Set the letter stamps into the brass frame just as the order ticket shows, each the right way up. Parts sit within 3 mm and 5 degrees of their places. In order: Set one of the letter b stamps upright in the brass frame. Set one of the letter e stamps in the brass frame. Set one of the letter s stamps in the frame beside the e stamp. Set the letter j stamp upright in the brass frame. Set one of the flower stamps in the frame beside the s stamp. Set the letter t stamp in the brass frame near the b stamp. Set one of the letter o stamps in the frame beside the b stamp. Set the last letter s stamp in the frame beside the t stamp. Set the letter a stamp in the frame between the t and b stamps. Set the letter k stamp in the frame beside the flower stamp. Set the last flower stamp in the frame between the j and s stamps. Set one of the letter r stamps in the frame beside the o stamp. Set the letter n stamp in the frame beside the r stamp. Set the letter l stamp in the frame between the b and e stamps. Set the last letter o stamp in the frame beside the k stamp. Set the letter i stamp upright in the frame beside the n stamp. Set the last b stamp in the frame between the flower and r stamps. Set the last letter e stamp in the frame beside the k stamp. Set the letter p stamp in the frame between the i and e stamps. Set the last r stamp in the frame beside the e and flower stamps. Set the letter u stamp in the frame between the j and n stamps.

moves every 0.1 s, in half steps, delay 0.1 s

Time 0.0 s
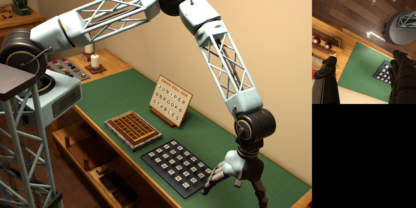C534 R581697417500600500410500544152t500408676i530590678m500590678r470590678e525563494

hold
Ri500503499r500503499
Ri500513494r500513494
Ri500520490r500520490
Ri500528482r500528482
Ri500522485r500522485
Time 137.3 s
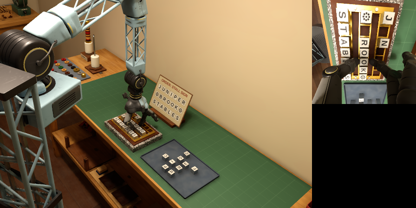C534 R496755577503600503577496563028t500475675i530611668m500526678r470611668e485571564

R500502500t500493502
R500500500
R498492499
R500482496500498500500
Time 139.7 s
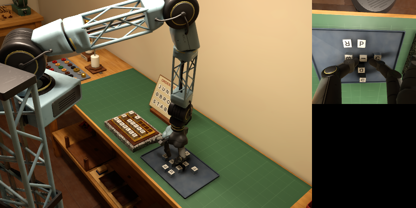C534 R541757521497600504439495579028t500473676i530625657m500525678r470625657e528575499

R500528500
R500530500
R500522500
R500512500
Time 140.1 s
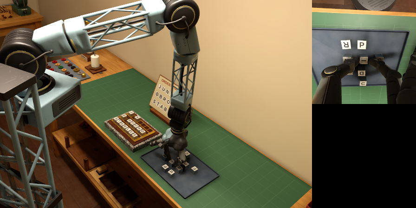C534 R541762521497600504439495579026t500474676i530625657m500523678r470625657e529580501

R498506499
Rm500504501
hold
Rm500504501
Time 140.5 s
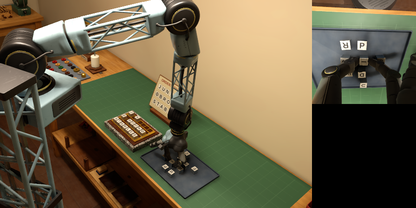C534 R541763521497600504439495579026t500474676i530625657m500523677r470625657e529580501

Rm500504501
Rm500503501
Rt500504500m500498501
Rm500497501
Rt500505500m500496500
R500502500t500500501m500499500
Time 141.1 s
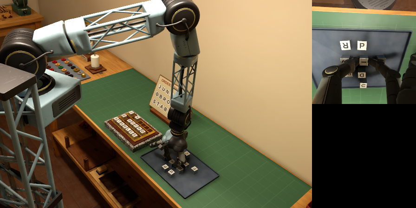C534 R541763521497600504439495579022t500476676i530625657m500521678r470625657e529580501

Rt500502499i500497502m500496498r500498502
Ri500495505r500495504
Rt500504499i500493506m500495499r500494505
Ri500492506r500495504
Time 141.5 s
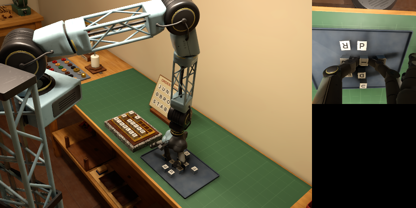C534 R541763521497600504439495579021t500476676i530619662m500520678r470620661e529581501

R500492500r500493505
R500480500i500495504r500493505
R498464504500502500500t500503499i500496503r500494505
R493450510500506500500
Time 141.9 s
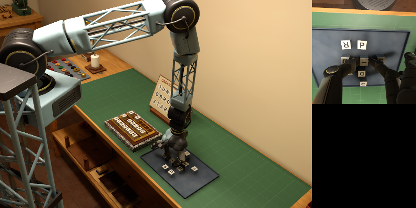C534 R541758522498600504440496580020t500477676i530613666m500521678r470613666e528577501

R480444533499520502500r500497502
R466444559499536502500i500498501r500501499
R451454581498550499500
R443466595498560499500r500500499
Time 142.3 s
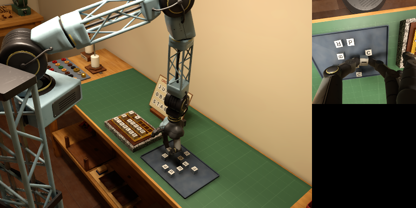C534 R535748533499600504461496592020t500477676i530610668m500521678r470613667e521565512

R440480602499566502500
R440492602499568502500
R439500604500566500500
R436502609500566500500r500499501
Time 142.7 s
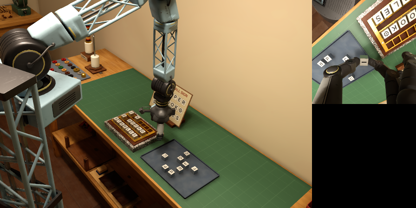C534 R520745558501600504517496598020t500477676i530610668m500521678r470611667e507563536

R435502609500568500500
R438504606500568500500
R440506600500564500500
R447506590500556500500
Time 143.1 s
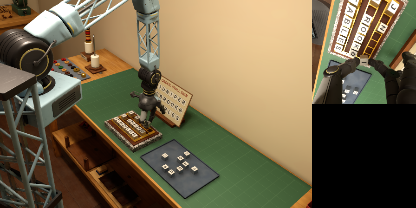C534 R506746581502600503563496578020t500477676i530610668m500521678r470610668e490564557

R454506576500548500500
R471504548501532498500
R487504523501514498500
R497502507500504500500
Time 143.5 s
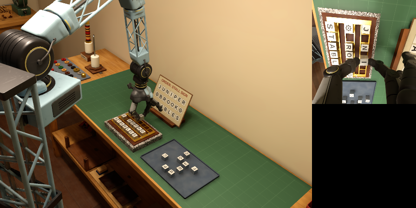C534 R501747590504600503577495564020t500477676i530610668m500521678r470610668e478566568

hold
hold
hold
R498512499503502497500
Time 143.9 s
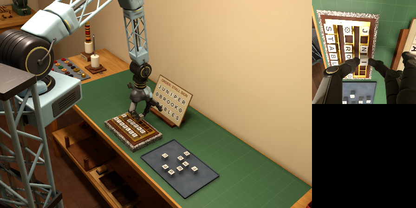C534 R501748590503600503577496563020t500477676i530610668m500521678r470610668e478567568

R498524499504504495500
R499528497
R500524500
R501522498
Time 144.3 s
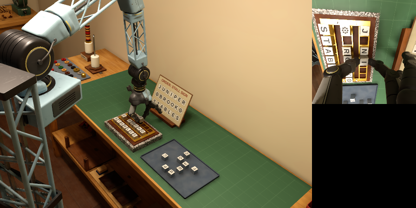C534 R501754590505600504578493562020t500477676i530610668m500521678r470610668e479571569

R501516498
R500510500
hold
hold
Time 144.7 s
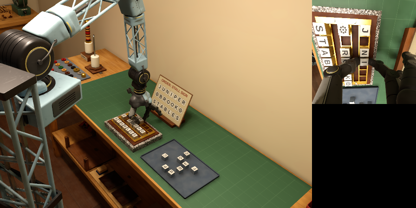C534 R501755590505600504578493562020t500478676i530610668m500521679r470610668e480573569

hold
Rt500501500m500497499
Rt500499500m500499500
Rm500501500
hold
Rt500498500m500501500
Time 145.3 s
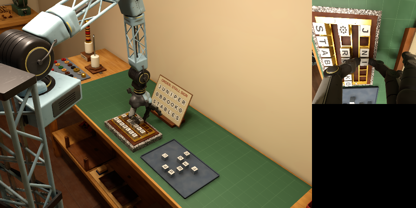C534 R501755590505600504578493562021t500478675i530610668m500523679r470610668e480573569

Rt500497500
Rt500494500m500503499
hold
Rt500493501
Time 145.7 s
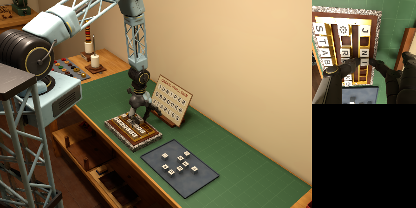C534 R501755590505600504578493562025t500477674i530610668m500525678r470610668e480573569

Rm500501500
Rt500493502
R500502500t500493502
R500498500t500492502
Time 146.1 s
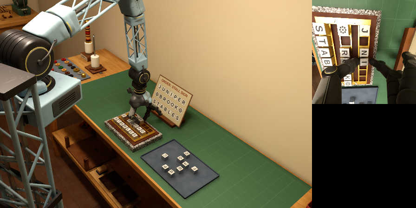C534 R501755590505600504578493562028t500475675i530610668m500526678r470610668e480573569

R500492500
R502484496501502498500
R504474491501506498500t500496501
R516472474500516500500t500501500
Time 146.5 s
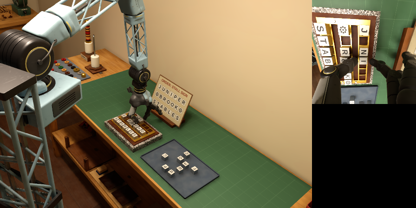C534 R501753590506600504579493561033t500469676i530610668m500526678r470610668e479570568

R532476449499530502500t500504499i500501499r500501499
R547486422501544503500i500507495m500499500r500507495
R559494402501556503500t500504500i500511492r500511492
R567498392501562503500t500502500i500511492
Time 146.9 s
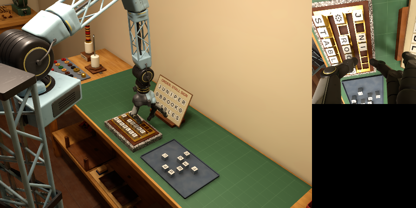C534 R511748574506600503594494533030t500472676i530615664m500525678r470615664e489566559

R569500389499564502500i500508494r500508494
R567502388499566502500i500505496r500505496
R565502387499566502500
R568506386499566502500i500501499
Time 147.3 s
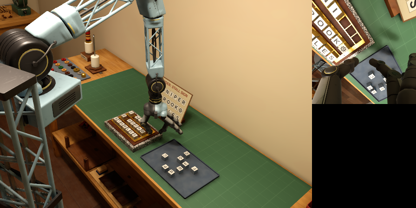C534 R526749550505600500599495484029t500473676i530624658m500525678r470623658e504566542

R570512387500564500500r500501499
R567518388500564500500r500501499
R567522388499564502500
R562524399497560501500
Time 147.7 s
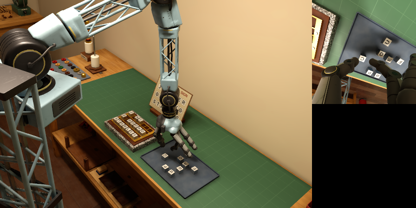C534 R539752528504600498582496444029t500473676i530624657m500525678r470624657e516570526

R552524416498550499500
R538518441498536499500
R521514464500520500500
R509508486500508500500
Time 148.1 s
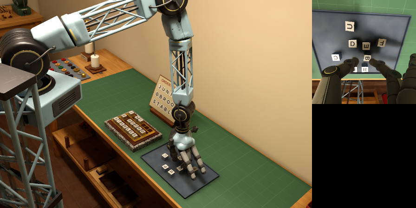C534 R549757511502600497558496419029t500473676i530624657m500525678r470625657e521575519

R502502496
hold
hold
hold
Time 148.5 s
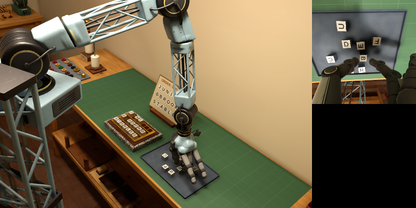C534 R550757510502600497557496418029t500473676i530624657m500525678r470625657e522576519

R499514502500498500500
R499528502500496500500
R497530501
R499522502
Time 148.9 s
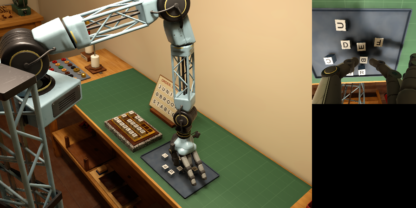C534 R549762511502600496559496419029t500473676i530624657m500525678r470625657e523580519

R498512499
R498504499
hold
hold
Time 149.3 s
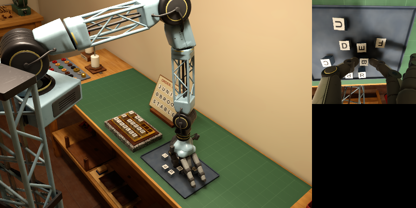C534 R549763510502600497559496419029t500473676i530624657m500525678r470625657e524581518

Rt500502500m500498500
Rt500505500m500495500
Rm500495500
Rt500505500m500495500
Rt500501499m500498499
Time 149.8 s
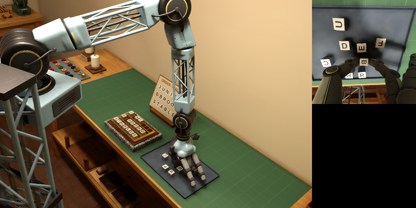C534 R549763511502600497559496419021t500477676i530624657m500521679r470625657e524581518

Rt500502499i500496503m500496498r500496504
Ri500494505r500493506
Rt500504499i500493506m500494498r500493506
R500498500i500493506m500495499
R500488500i500493505r500495504
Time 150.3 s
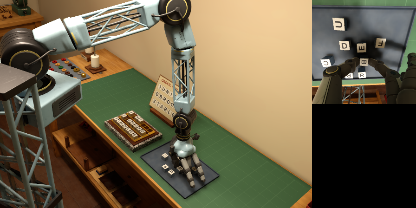C534 R549763510502600497559496419021t500477676i530619662m500521678r470618662e524581518

R499476502i500496503
R496462505500496500500
R488450512500492500500i500497502r500498501
R472444536500480500500
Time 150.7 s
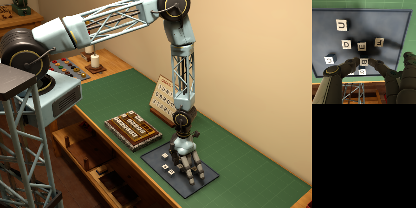C534 R548755512502600497561496421020t500477676i530613666m500521678r470614666e521574519

R453446558500468500500
R434456580498456499500r500497502
R422470592500448500500
R417486598499444502500
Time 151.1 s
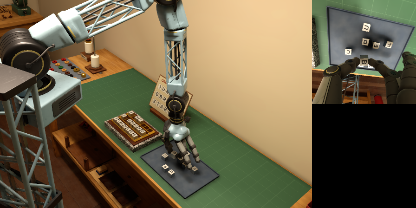C534 R537746525504600497579495440020t500477676i530611668m500521678r470612667e512563528

R418496601499444502500
R417500603500444500500
R416500600500444500500
R419500599502442501500
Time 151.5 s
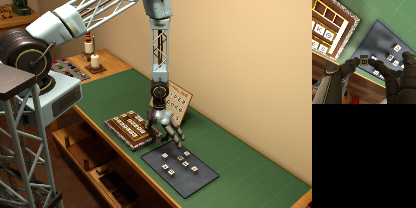C534 R519745547505600499597495478020t500477676i530611668m500521678r470611668e500562545

R419500599501444503500
R419500599499444502500
R418502601500444500500
R418504601503444499500
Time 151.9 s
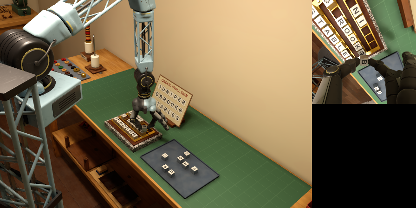C534 R499746572504600501596496526020t500477676i530611668m500521678r470611668e484562561

R421506596502446501500
R433506583500452500500
R445506567500462500500
R465504543500476500500
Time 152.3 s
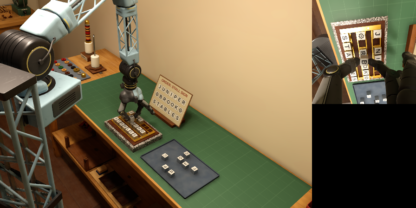C534 R484747590503600502581496559020t500477676i530611668m500521678r470611668e468564573

R484504519502488501500
R496502505
R500500500
hold
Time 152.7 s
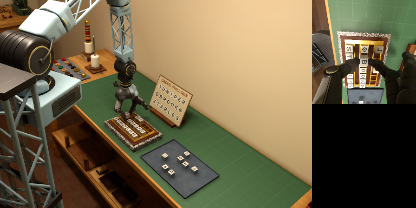C534 R482748593503600503577496563020t500477676i530611668m500521678r470611668e467565574

hold
R500512500498500499500
R501524503
R499528502
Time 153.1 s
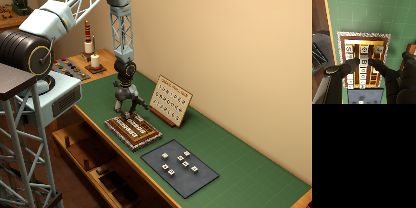C534 R482750593503600502577496563020t500477676i530611668m500521678r470611668e466568575

R500522500
R501520498
R502518501
R502510501
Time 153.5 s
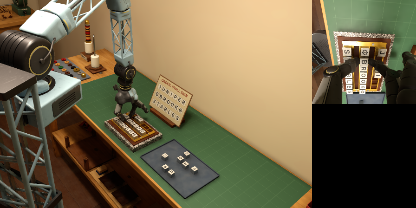C534 R482755593503600502577496563020t500477676i530611668m500521678r470611668e467572576

hold
hold
hold
Rt500502500m500496499
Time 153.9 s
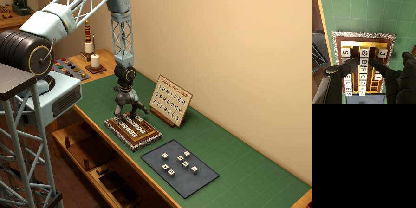C534 R482755593503600502577496563020t500477676i530611668m500521678r470611668e468572576

Rt500501500m500499500
R498500499t500499500m500501500
hold
Rt500498500m500501500
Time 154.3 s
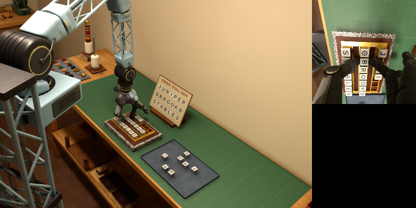C534 R482755593503600502577496563022t500478676i530611668m500523679r470611668e468572576

hold
Rt500496500m500502499
Rt500495500
hold
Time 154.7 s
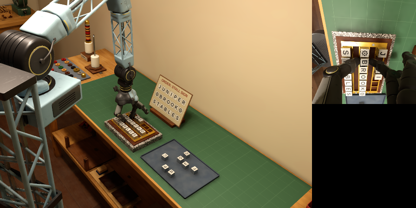C534 R482755593503600502577496563024t500477675i530611668m500524678r470611668e468572576

Rt500494501m500501500
hold
R500502500t500494501
R502500501
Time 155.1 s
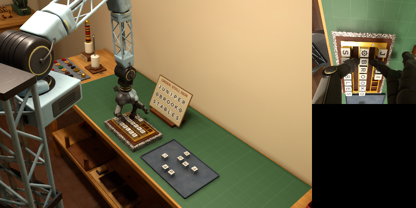C534 R483755593503600502577496563027t500475675i530611668m500525678r470611668e468572576

R500494500
R501486498t500495501
R504478495t500497501
R514472489t500501501
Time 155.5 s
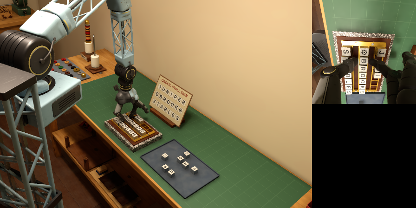C534 R483752593503600502577496563031t500470676i530611668m500525678r470611668e467570575

R532474469t500503500i500502499r500502499
R551482447i500508494r500508494
R573490428i500510492r500510492
R585498416i500510492r500510492
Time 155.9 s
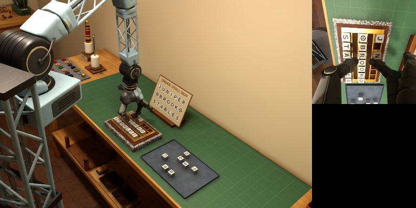C534 R496748580504600502577496563029t500473676i530618662m500525678r470618662e478565567

R588500409499498502500i500507494r500507494
R589500407i500505496r500505496
R591500408
R591500408
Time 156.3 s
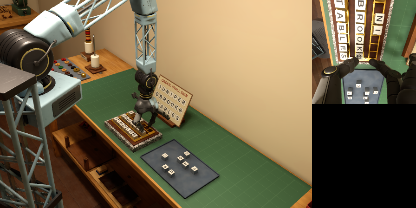C534 R513748563503600502577497564029t500473676i530624657m500525678r470624657e497565550

R591500408501498498500
R590502410
R590510410
R588516409500500500500
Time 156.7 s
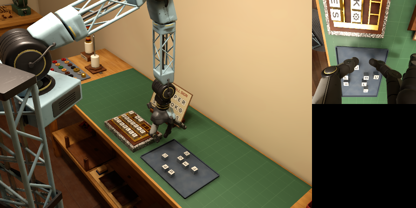C534 R535750540503600502576496565029t500473676i530625657m500525678r470625657e513566530

R590520410
R588522411500498500500
R575524423
R559522439
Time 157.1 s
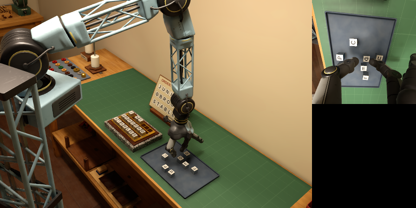C534 R551754524503600502575496566029t500473676i530625657m500525678r470625657e524573511

R537516462
R518510480501500498500
R507504494
hold
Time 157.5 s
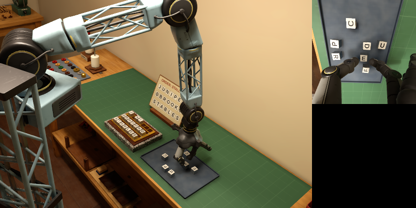C534 R557757518503600503575496566029t500473676i530625657m500525678r470625657e527576505

hold
R500500500
R500502500
R498516499
